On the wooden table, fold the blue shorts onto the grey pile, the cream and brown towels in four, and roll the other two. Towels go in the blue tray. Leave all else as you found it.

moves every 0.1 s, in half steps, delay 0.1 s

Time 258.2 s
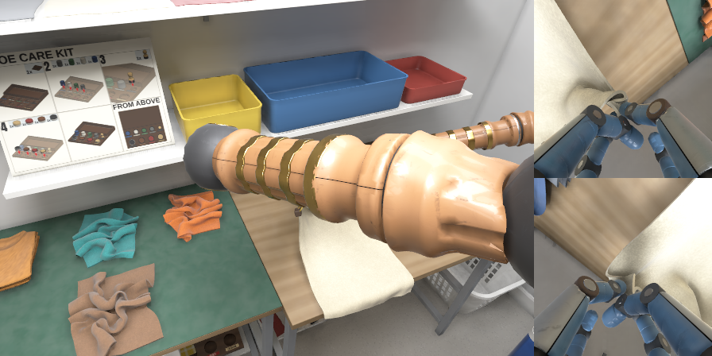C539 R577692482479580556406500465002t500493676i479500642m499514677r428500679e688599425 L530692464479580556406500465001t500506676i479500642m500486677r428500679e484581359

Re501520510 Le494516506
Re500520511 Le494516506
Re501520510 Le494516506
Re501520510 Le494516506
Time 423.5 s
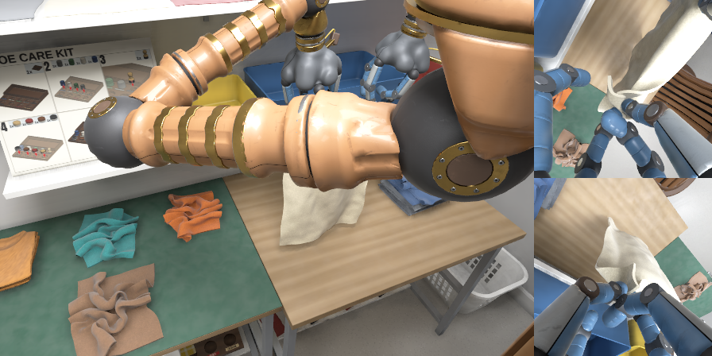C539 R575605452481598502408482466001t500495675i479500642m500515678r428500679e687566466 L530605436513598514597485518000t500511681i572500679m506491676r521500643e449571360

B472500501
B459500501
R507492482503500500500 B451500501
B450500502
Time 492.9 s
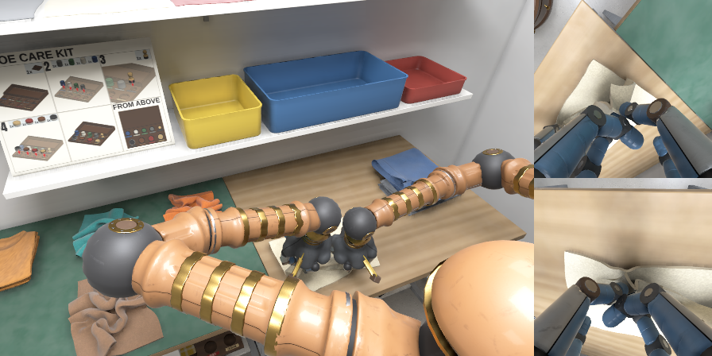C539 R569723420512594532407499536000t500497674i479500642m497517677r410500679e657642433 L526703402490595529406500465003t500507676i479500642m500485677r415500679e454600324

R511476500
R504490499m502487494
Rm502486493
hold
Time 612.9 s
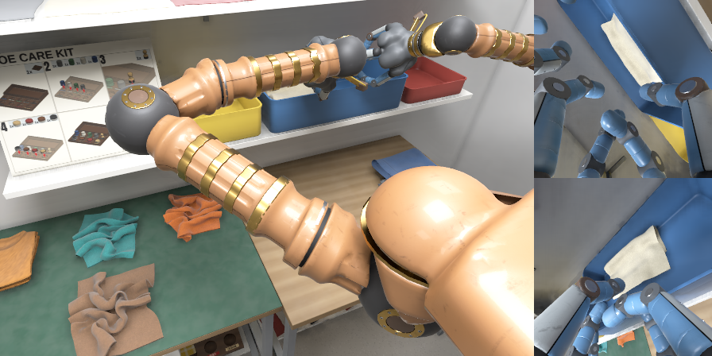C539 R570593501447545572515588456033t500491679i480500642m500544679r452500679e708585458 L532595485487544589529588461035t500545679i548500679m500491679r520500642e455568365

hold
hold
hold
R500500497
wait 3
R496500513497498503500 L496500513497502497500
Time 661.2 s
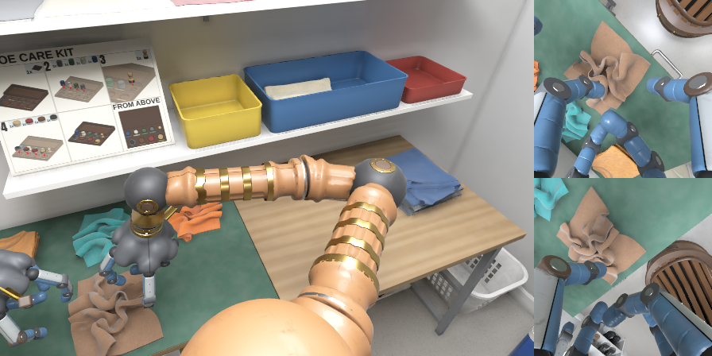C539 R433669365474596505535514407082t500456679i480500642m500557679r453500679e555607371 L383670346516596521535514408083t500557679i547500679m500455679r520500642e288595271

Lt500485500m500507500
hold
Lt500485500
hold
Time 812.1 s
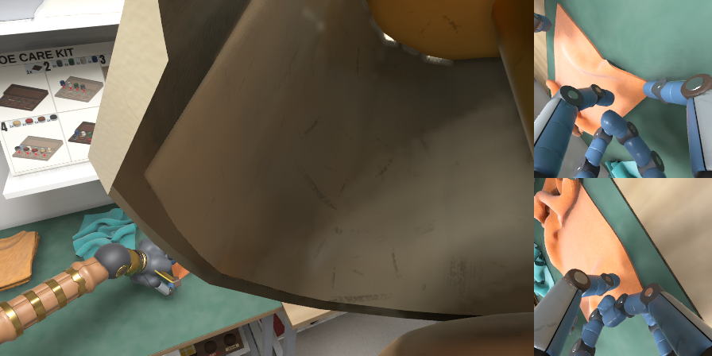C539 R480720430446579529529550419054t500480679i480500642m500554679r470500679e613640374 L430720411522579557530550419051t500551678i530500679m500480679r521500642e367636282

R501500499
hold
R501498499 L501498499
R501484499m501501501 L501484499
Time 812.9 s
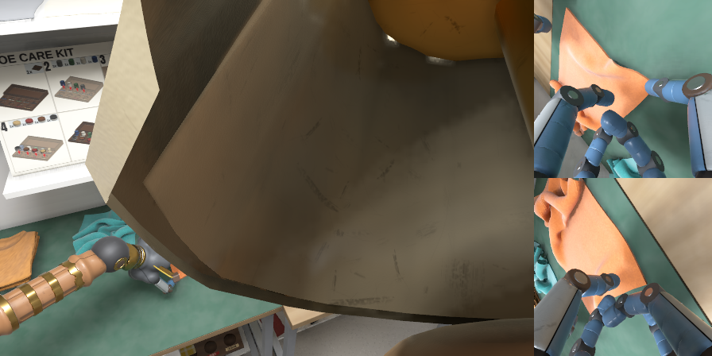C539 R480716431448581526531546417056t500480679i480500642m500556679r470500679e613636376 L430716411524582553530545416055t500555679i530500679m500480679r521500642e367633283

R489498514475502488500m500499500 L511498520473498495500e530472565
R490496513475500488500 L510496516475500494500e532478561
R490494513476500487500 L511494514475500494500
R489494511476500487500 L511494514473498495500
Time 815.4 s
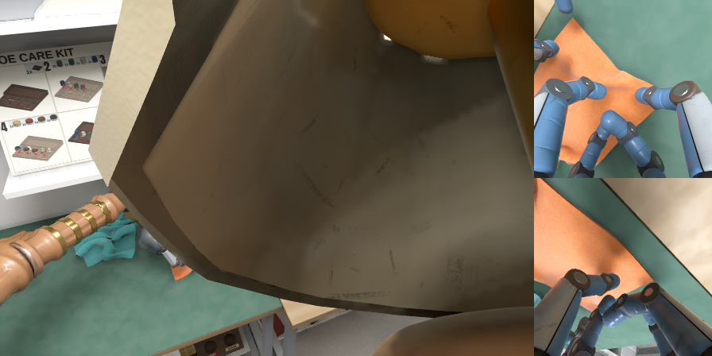C539 R475716437468594488534500406055t500480679i480500642m500555679r470500679e581627385 L435716419532594512534500406050t500537679i546500679m500467679r521500642e385625312

Li511500500
Li512500500
hold
hold
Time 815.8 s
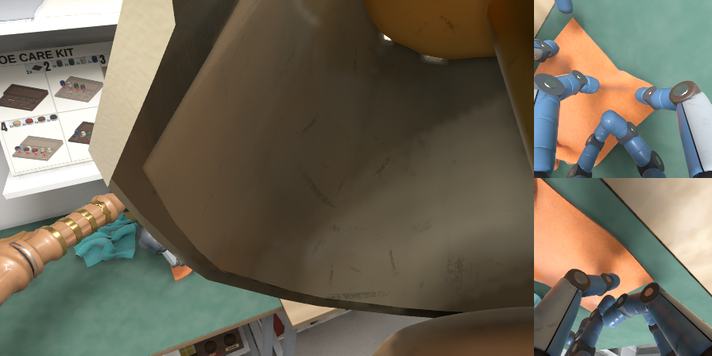C539 R475716437468594488534500406055t500480679i480500642m500555679r470500679e581627385 L435716419532594512534500406055t500537679i559500679m500463679r521500642e385625312

hold
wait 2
L501496496
hold
hold
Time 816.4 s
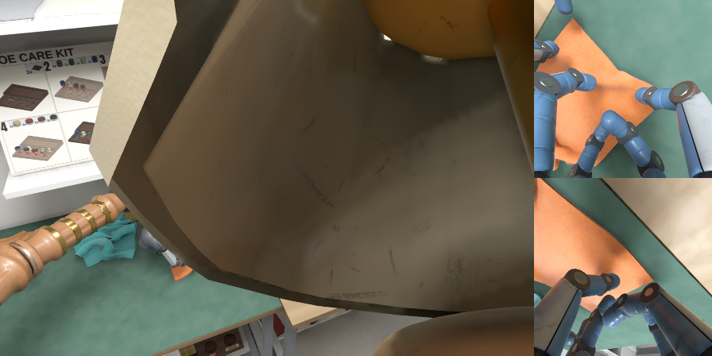C539 R475716437468594488534500406055t500480679i480500642m500555679r470500679e581627385 L435716418532594512534500406055t500537679i562500679m500463679r521500642e385625312

hold
Rt500491498m500491500r493500499
hold
Rt500489499m500491500r493500499
Rt500489502m500490500r492500500
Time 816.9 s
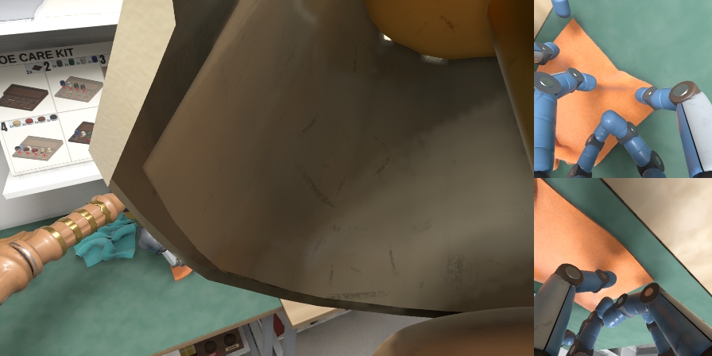C539 R475716437468594488534500406055t500473677i480500642m500548679r465500678e581627385 L435716419532594512534500406055t500537679i562500679m500463679r521500642e385625312

Rm500491500r491500501
Rt500495501r490500500
Rr490500500
Rr490500501
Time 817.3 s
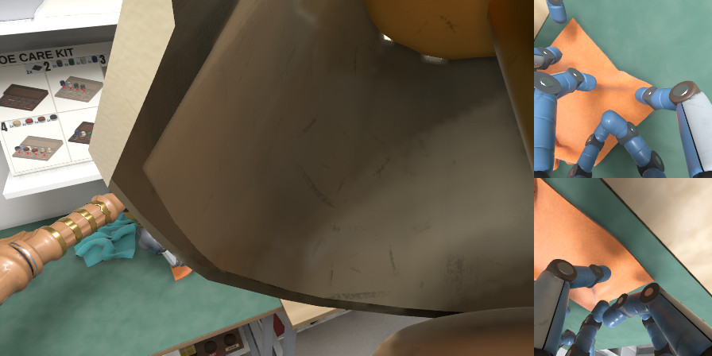C539 R475716437468594488534500406055t500463679i480500642m500538679r455500678e581627385 L435716418532594512534500406055t500537679i562500679m500463679r521500642e385625312

Rr488500501
Rr488500500
Rr490500500
hold
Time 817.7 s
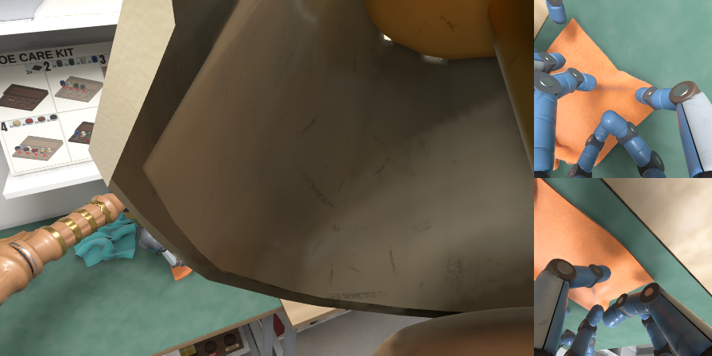C539 R475716437468594488534500406055t500463679i480500642m500538679r442500679e581627385 L435716418532594512534500406055t500537679i562500679m500463679r521500642e385625312

hold
hold
R500496497
hold
hold
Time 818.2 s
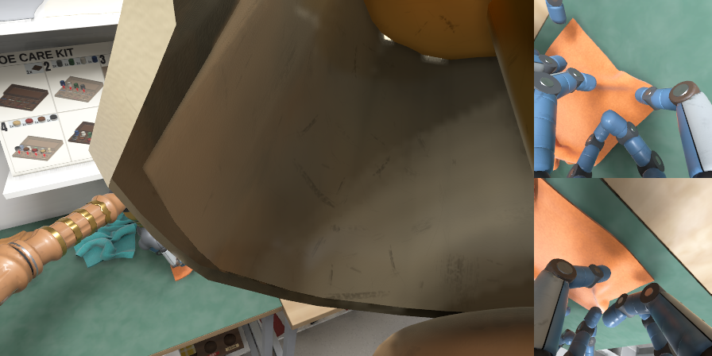C539 R475716437468594489534500406055t500463679i480500642m500538679r438500679e581627385 L435716419532594512534500406055t500537679i562500679m500463679r521500642e385625312

hold
R501514496 L500516497
R500532497 L500532497
R499538499 L501538496
R500534497 L499534496e515516510
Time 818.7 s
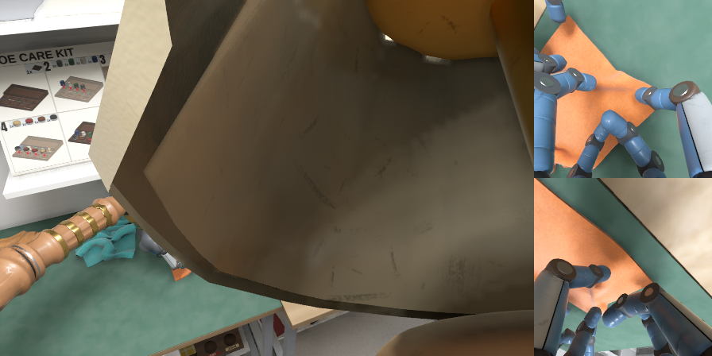C539 R475720437468594488534500406055t500463679i480500642m500538679r438500679e580629384 L435720418532594512534500406055t500537679i562500679m500463679r521500642e386627312

R501520496 L499520496e513510510
hold
hold
hold
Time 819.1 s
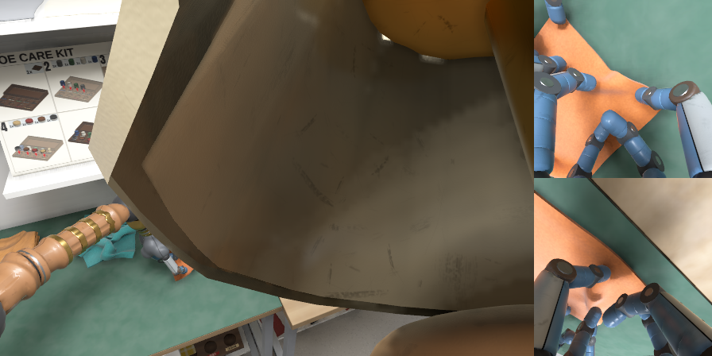C539 R474725437468594488534500406055t500463679i480500642m500538679r438500679e578632383 L435725418532594512534500406055t500537679i562500679m500463679r521500642e387629312

R501500499 L501500499
R500502500 L501502499
R500502497
L500500497
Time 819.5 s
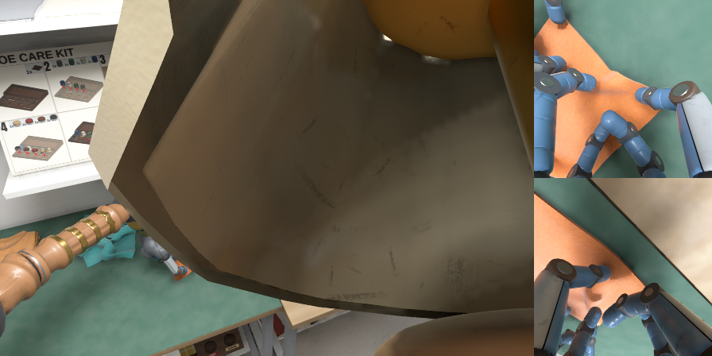C539 R474725437468594488534500406055t500463679i480500642m500538679r438500679e578632383 L435725418532594512534500406055t500537679i562500679m500463679r521500642e387630312

L500498497
hold
hold
R501500499 L501500499
L501502499
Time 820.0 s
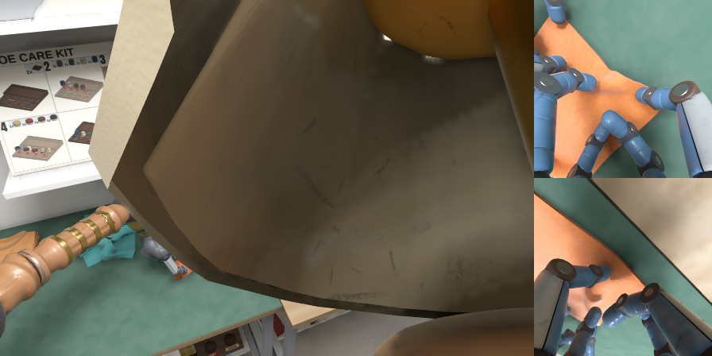C539 R474725437468594489534500406055t500463679i480500642m500538679r438500679e578632383 L435725418532594512534500406055t500537679i562500679m500463679r521500642e387630312

R500500497
hold
hold
R501500499 L500500497
R501502499 L500502497
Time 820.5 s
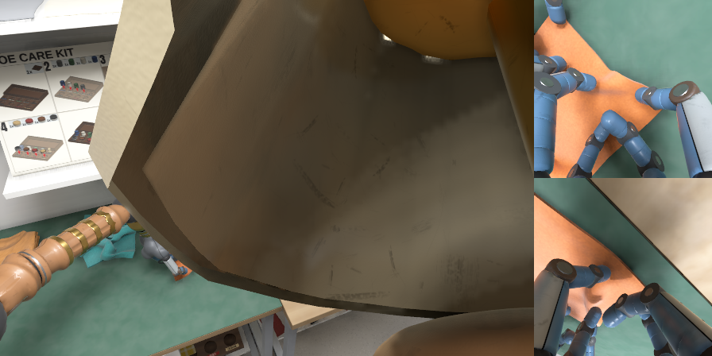C539 R474726437468594488534500406055t500463679i480500642m500538679r438500679e578633383 L435726418532594512534500406055t500537679i562500679m500463679r521500642e387630312

hold
hold
R500502497 L501502499
R500504497
L500502497
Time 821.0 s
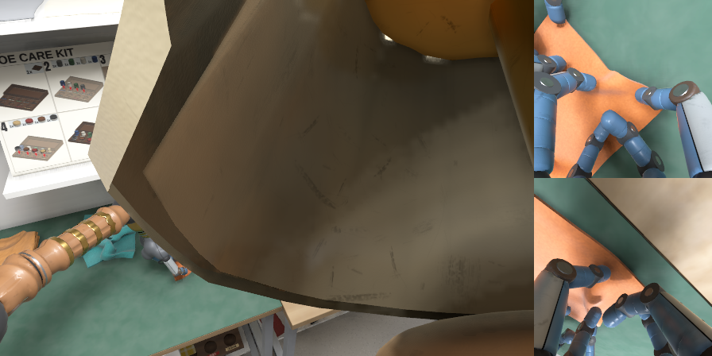C539 R474726437468594488534500406055t500463679i480500642m500537679r438500679e578633383 L435726418532594512534500406055t500537679i562500679m500463679r521500642e387630312

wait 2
Lt500489501m500507501
hold
L501502499t500487499
Lm499507500
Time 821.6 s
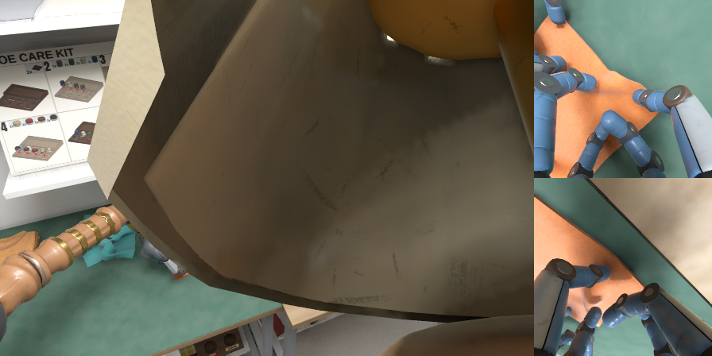C539 R474726437468594488534500406055t500463679i480500642m500537679r438500679e578633383 L435726418532594512534500406046t500531681i562500679m501465680r521500642e387630312

Lt500493498m499508499
Lm499509499
Lm499510498
L503504494497500500500
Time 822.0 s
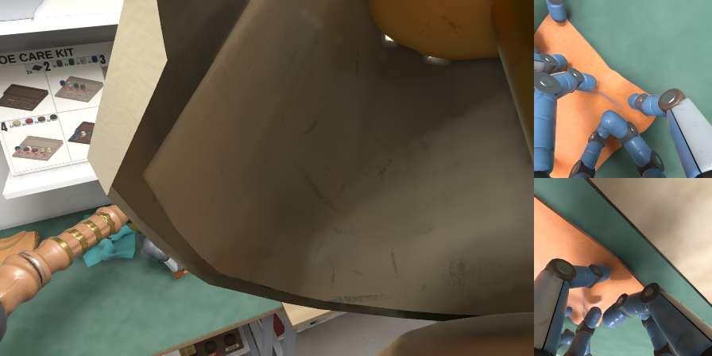C539 R474726437468594488534500406055t500463679i480500642m500537679r438500679e578633383 L434726419532594513534501406035t500523679i562500679m501469681r521500642e387630312

hold
Lm499508498
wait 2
Rt500510502m500493501
hold
Rt500513500
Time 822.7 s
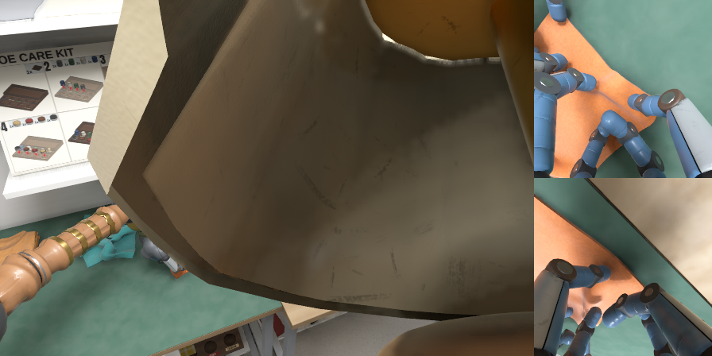C539 R474726437468594488534500406054t500464680i480500642m500537679r438500679e578633383 L434726419532594512534501406033t500523679i562500679m501471681r521500642e387630312

Rt500511498m500492500
Rt500509497m501491499
Rt500505498m501490499
Rm501489498
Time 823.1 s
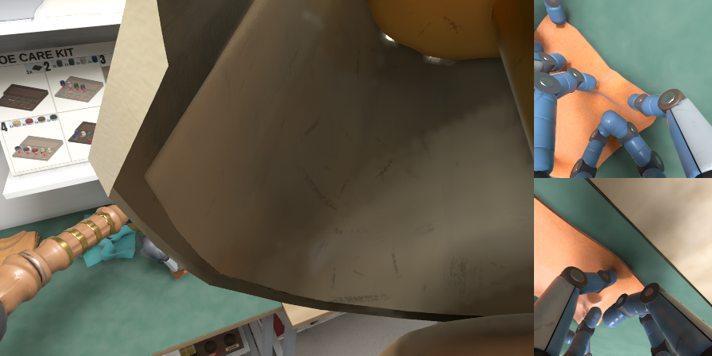C539 R474726437468594488534500406038t500475680i480500642m499533681r438500679e578633383 L434726418532594512534501406032t500523679i562500679m501471681r521500642e387630312

Rm501490497
hold
hold
Lt500489499m499507500
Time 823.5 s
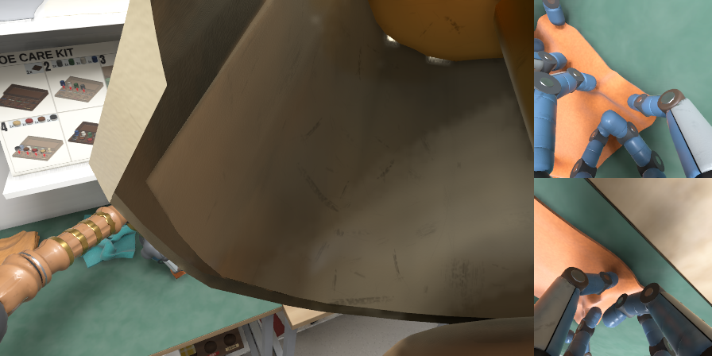C539 R475726436468594487534499406033t500477679i480500642m499530681r438500679e577633383 L434726418532594512534501406032t500523679i562500679m501471681r521500642e387630312

Lt500485496m499513495
Lt500484494m499514494
Lt500482491m498515493
Lt500486493m499512495
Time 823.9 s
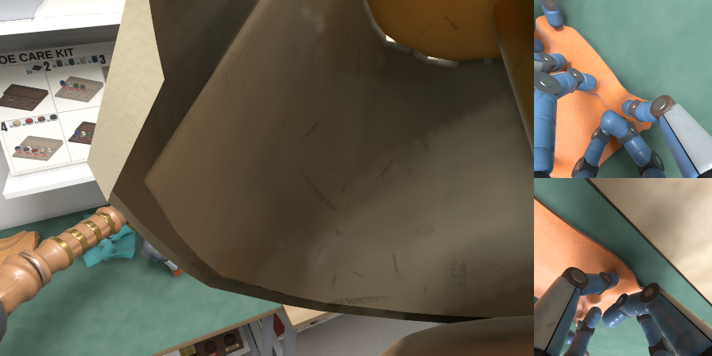C539 R474726436468594488534499406030t500478679i480500642m499528680r438500679e577633383 L435726418532594512534500406010t500509676i562500679m501480679r521500642e387631312

Lm499511495
hold
Lm499512494
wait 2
Rt500512499m501493500
Rt500515496m501488496
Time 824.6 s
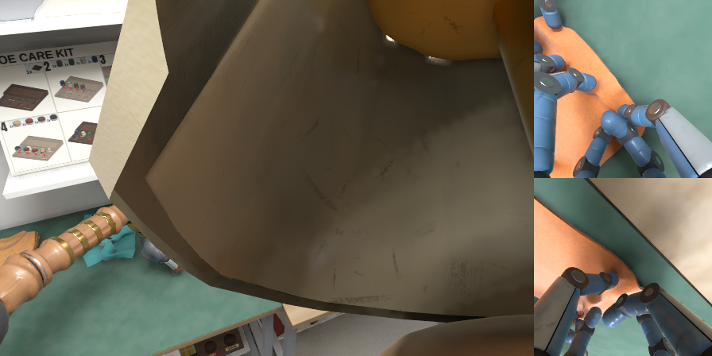C539 R474726436468594488534500406030t500478679i480500642m499528680r438500679e578633383 L435726418532594511534500406002t500503674i562500679m501481678r521500642e387631312

Rt500517494m501487495
Rt500518491m501486494
Rt500513493m501488495
Rm501488495
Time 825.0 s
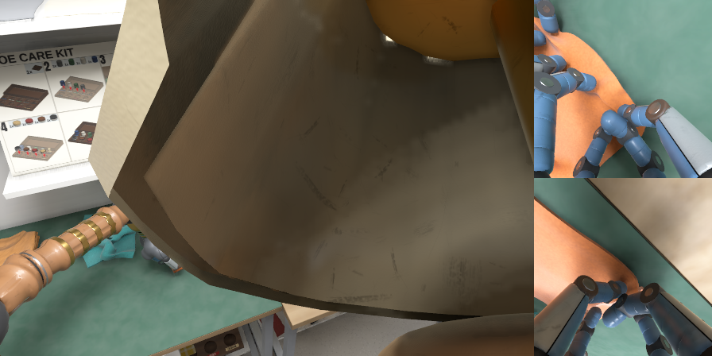C539 R474727437468594488534500406003t500496674i480500642m499519678r438500679e577633383 L435726418532594511534500406002t500503674i562500679m501482678r521500642e387631312

hold
hold
Rm501487494
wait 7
R506478492e504486504 L504478493
R509454483e518474507 L506454486
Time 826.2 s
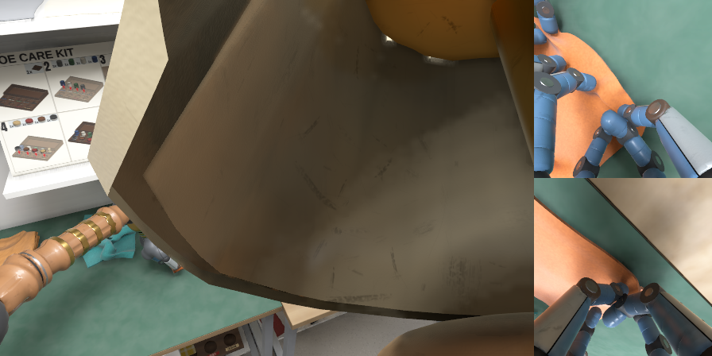C539 R474726437468594488534500406001t500497674i480500642m499518678r438500679e578633383 L435726418532594511534500406002t500503674i562500679m501481678r521500642e387631312

R510442479m501487494e521474507 L506442483m499512494
R509442477e521476505 L507442482
R510446476m501486493e518476504 L507446479
R510450473e520476503 L509448477
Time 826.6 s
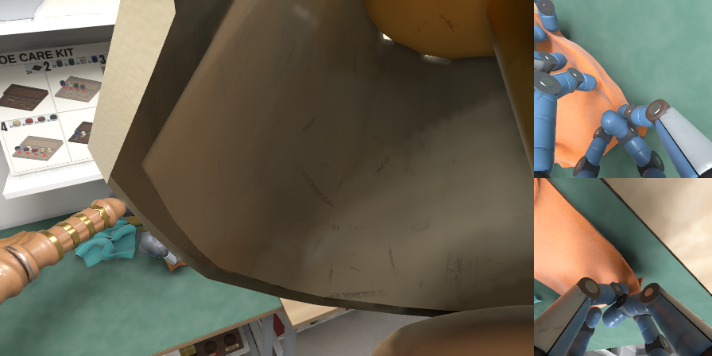C539 R476716433468594489534501406001t500497674i480500642m499517679r438500679e585626385 L436716415532594512534500406002t500503674i562500679m501482678r521500642e382624309

R512450472 L509450477
R512450472 L509450477
R512450472 L510450476e489476491
R510450470 L509450475e489474491
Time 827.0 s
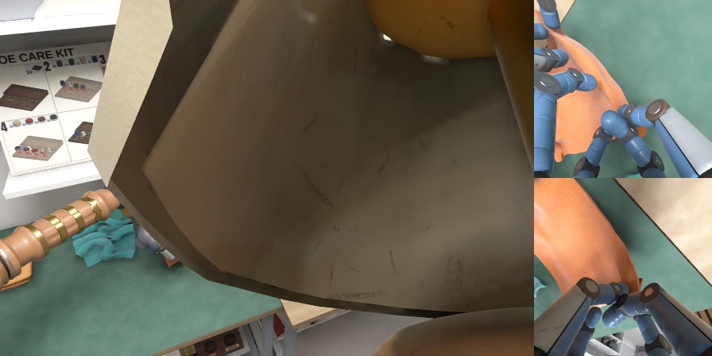C539 R478705427468594489534501406001t500497674i480500642m499517679r438500679e592620385 L438704410532594512534500406002t500503674i562500679m501482678r521500642e378618306

R510450470 L509448475e490476493
R509450472 L510450476e492474494
R509450472 L509450477
R510450470e510472502 L509450477
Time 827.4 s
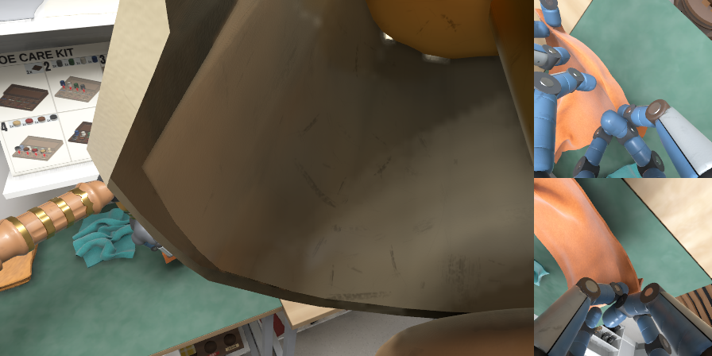C539 R481694421467594489534501406001t500497674i480500642m499517679r438500679e598614385 L440693405532594512534500406002t500503674i562500679m501482678r521500642e374611302

R512448469 L509450472
R513450465 L512450466
R512450463 L513448465e489472486
R513450465 L513450465
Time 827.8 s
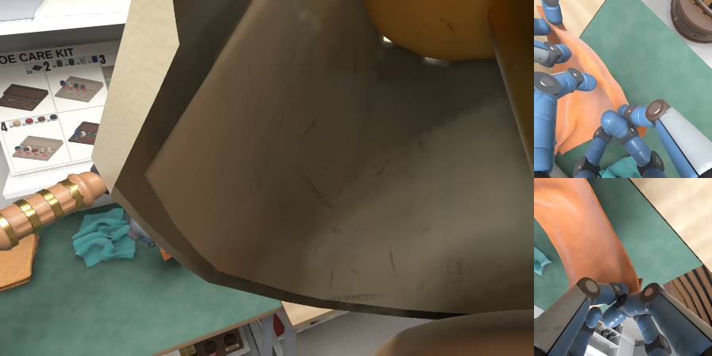C539 R483683414468594489534501406001t500497674i480500642m499517679r438500679e604608384 L442682399532594512534500406002t500503674i562500679m501482678r521500642e371605299

R513450465e514472497 L513450465
R513450465 L513450465
R513450465 L512450463e492472486
R513450465 L513450465
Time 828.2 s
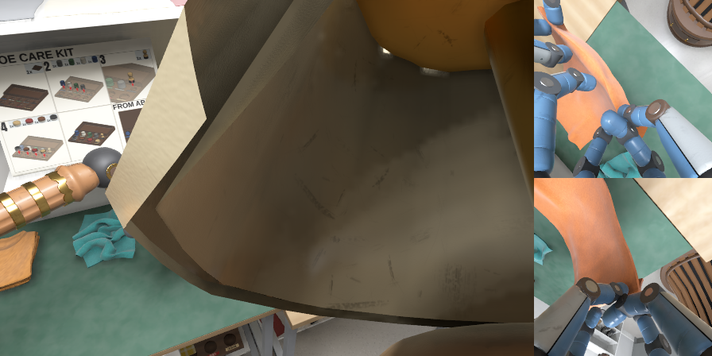C539 R486672407468594489534501406001t500497674i480500642m499517679r438500679e609601383 L444671392532594512534500406002t500503674i562500679m501482678r521500642e368598294

R513450465 L513450465
R513452465 L513452465
R512454463 L513454465
R513458462e510476496 L513460462e496478487
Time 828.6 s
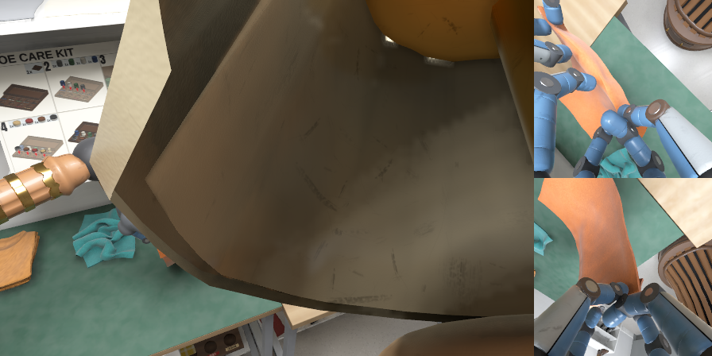C539 R489661399467594489534501406001t500497674i480500642m499517679r438500679e613595382 L447660384532594512534500406002t500503674i562500679m501482678r521500642e365592290

R513460462e509474494 L515460461e496476487
R513460462e510480493 L515460461e495476486
R516460462e513482493 L513460462
R515460461e513482493 L515460463
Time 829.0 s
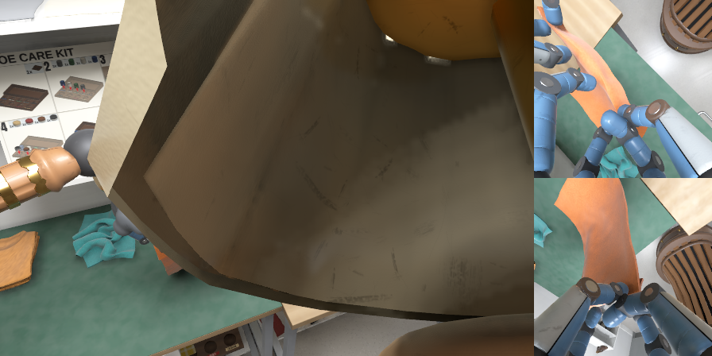C539 R491652391468594489534501406001t500497674i480500642m499517679r438500679e617589380 L450652376532594512534500406002t500503674i562500679m501482678r521500642e364585285

R513462462e506482494 L515460463
R513460462e507478493 L515460461
R516462454 L516464454
R519464448 L518464449
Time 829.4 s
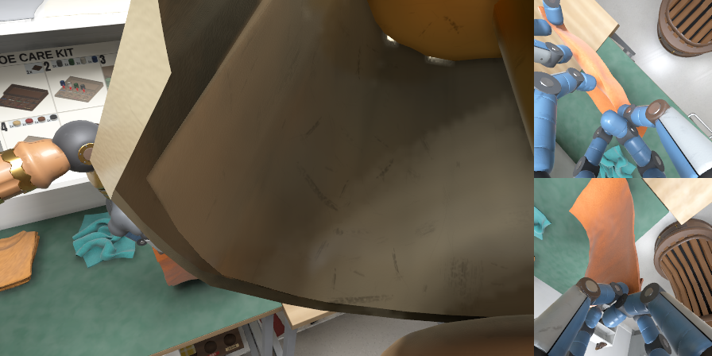C539 R495643383468594489534501406001t500497674i480500642m499517679r438500679e621584377 L453643368532594512534500406002t500503674i562500679m501482678r521500642e362580280

R520466447e517482489 L519466445
R519468451e514478489 L520468449
R512480469e504492496 L512480469
Re496502501
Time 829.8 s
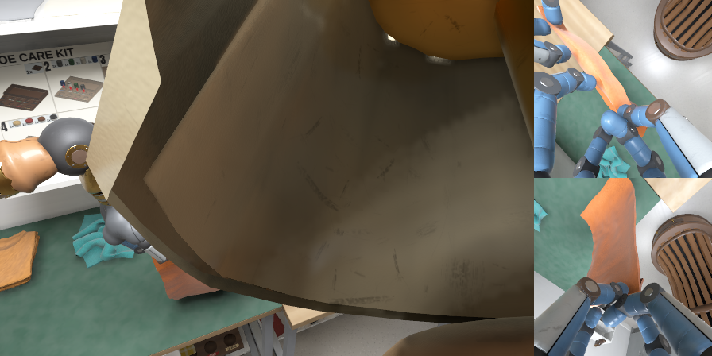C539 R499635372467594489534501406001t500497674i480500642m499517679r438500679e625578374 L457635356532594512534500406002t500503674i562500679m501482678r521500642e361575275

hold
hold
hold
R501498496
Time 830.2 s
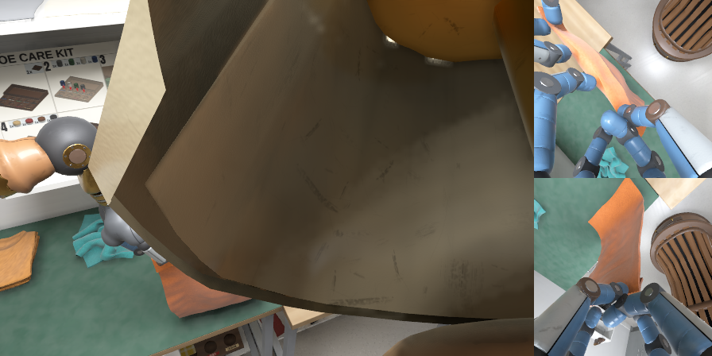C539 R499635371468594489534500406001t500497674i480500642m499517679r438500679e625578374 L458635356532594511534500406002t500503674i562500679m501482678r521500642e361575274

R500498494 L503496494
R501498496
hold
hold
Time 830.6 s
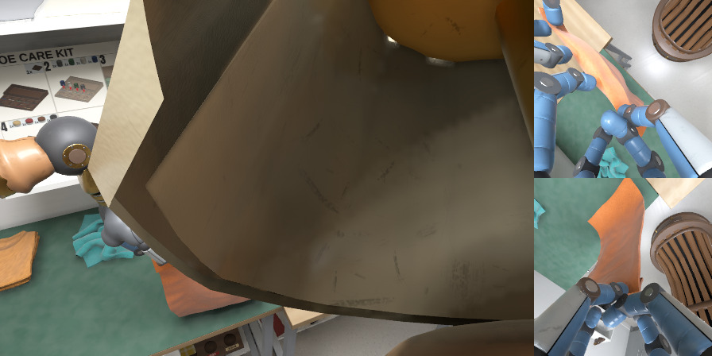C539 R499635370468594489534500406001t500497674i480500642m499517679r438500679e625578374 L458635355532594511534500406002t500503674i562500679m501482678r521500642e361575274

hold
hold
hold
hold
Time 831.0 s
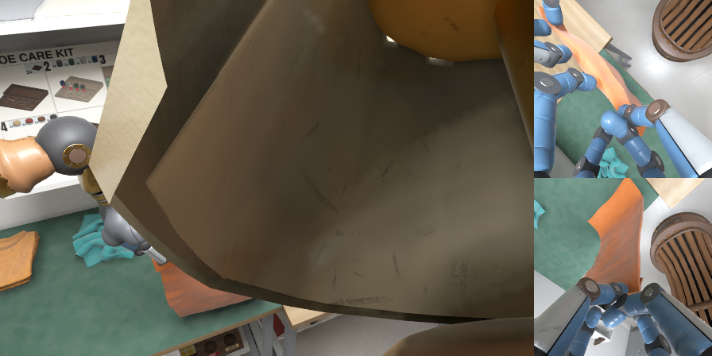C539 R499635370468594488534500406001t500497674i480500642m499517679r438500679e626578374 L458635355532594511534500406002t500503674i562500679m501482678r521500642e361575274

hold
hold
hold
hold
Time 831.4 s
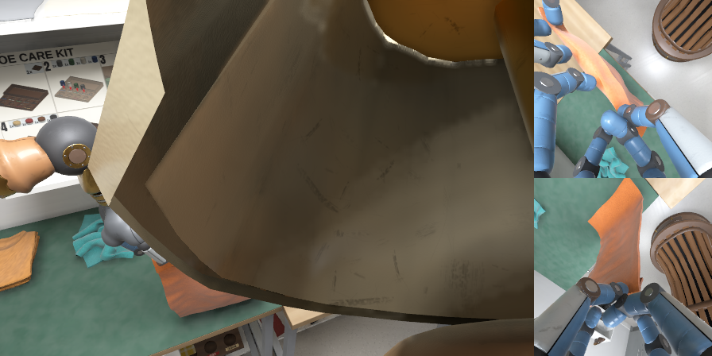C539 R499635370468594489534500406001t500497674i480500642m499517679r438500679e626578374 L458635355532594511534500406002t500503674i562500679m501482678r521500642e361575274

hold
hold
hold
hold
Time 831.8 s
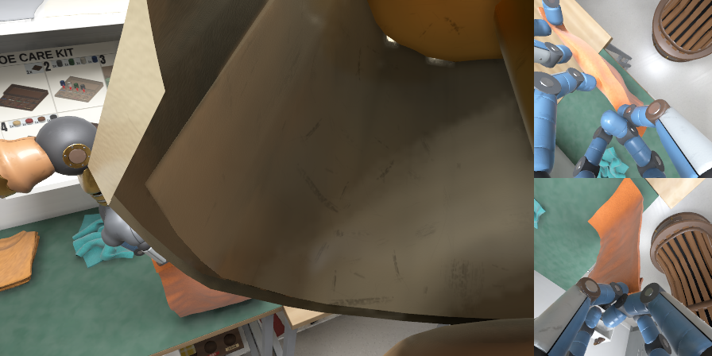C539 R499635370468594489534500406001t500497674i480500642m499517679r438500679e625578374 L458635355532594511534500406002t500503674i562500679m501482678r521500642e361575274

R501494496 L501494496
R502472493504500501500 L503472494504500501500
R503448492507500502500e502472493 L503448492508500503500e503470489
R504438490508500503500e502464490 L503438489508500503500e506462486
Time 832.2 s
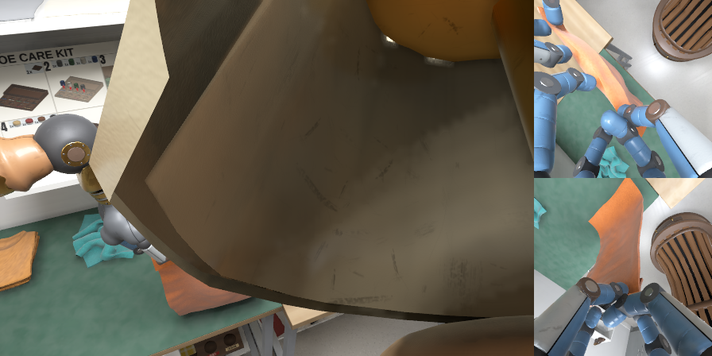C539 R499632370467594490534502406001t500497674i480500642m499517679r438500679e626577374 L458632355532594512534501406002t500503674i562500679m501482678r521500642e361574274

R503436489508500503500e504468490 L503436489508500503500
R502438490508500503500e502470490 L503438492508500503500
R502438493508500503500e499470490 L504438493508500503500
R503440492508500503500e502472490 L504438493507500502500
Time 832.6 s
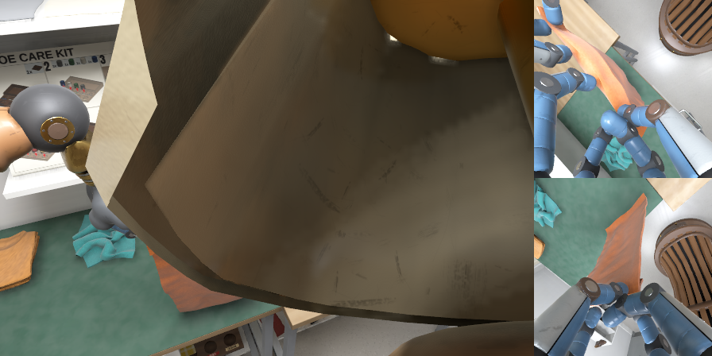C539 R500618369465594496534509406001t500497674i480500642m499517679r438500679e627569371 L458618353529594519534509406002t500503674i562500679m501481678r521500642e362565269

R503444492506500503500e502474490 L503442492507500502500
R503464494504500501500 L502466493504500501500
hold
hold
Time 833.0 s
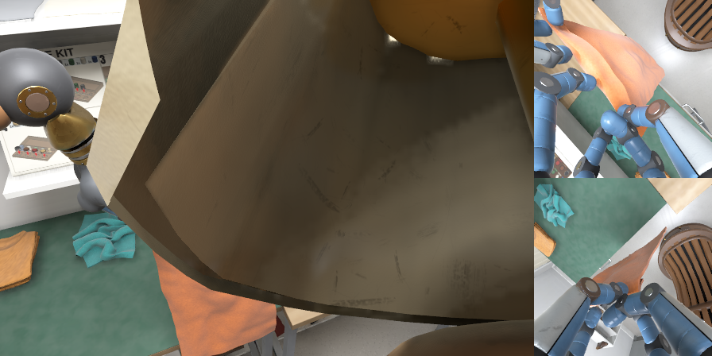C539 R500607368463593501533514407001t500497674i480500642m499517679r438500679e628563368 L459607352528593524534514407002t500503674i562500679m501481678r521500642e363560267

hold
L501498499
hold
hold
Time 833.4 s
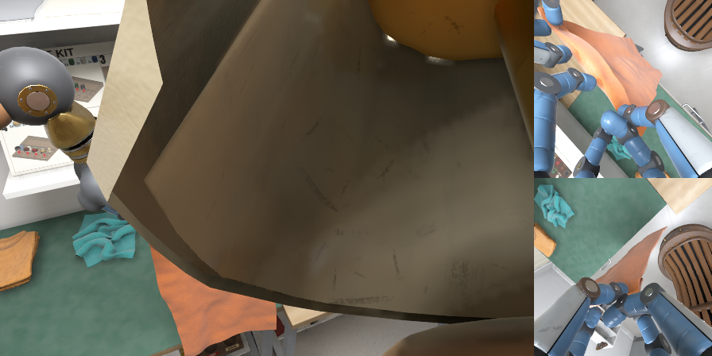C539 R500607368464593501534514407001t500497674i480500642m499517679r438500679e628563368 L459607353528593523534513407002t500503674i562500679m501481678r521500642e363560267

R501498496 B499495500
B497487500
B496477501
B495469500
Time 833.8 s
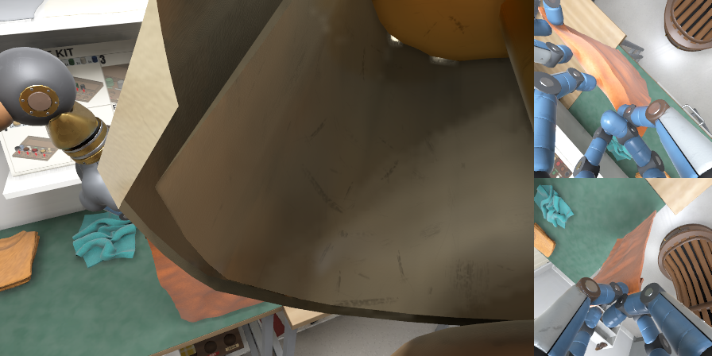C539 R501607368464593501534514407001t500497674i480500642m499517679r438500679e630563369 L460607353528593524534513407002t500503674i562500679m501481678r521500642e366560267

B494462500
B493455500
B492449501
B491445501
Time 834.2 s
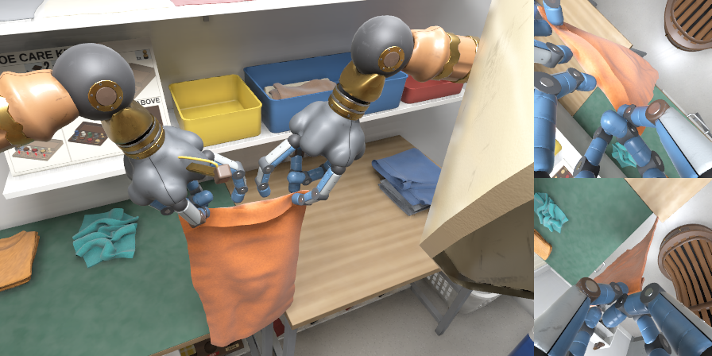C539 R519607371464593501534514407001t500497674i480500642m499517679r438500679e647563372 L478607356528593524534513407002t500503674i562500679m501481678r521500642e383559271

B490441501
B489438501
L506498497 B489436500
B490435500
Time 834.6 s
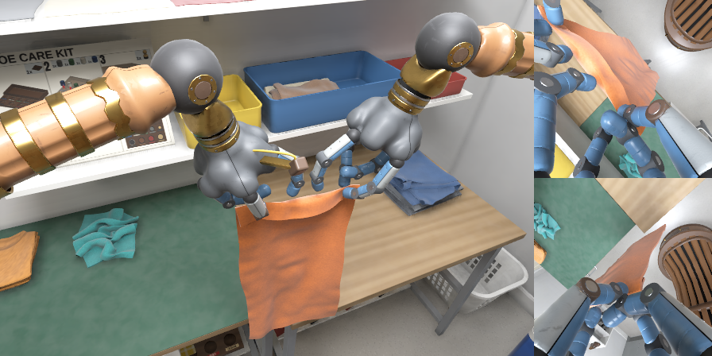C539 R544607376464593501534514407001t500497674i480500642m499517679r438500679e672563377 L503607361528593524534513407002t500503674i562500679m501481678r521500642e409560274

B490436501
B490438501
B490441500
B491445500
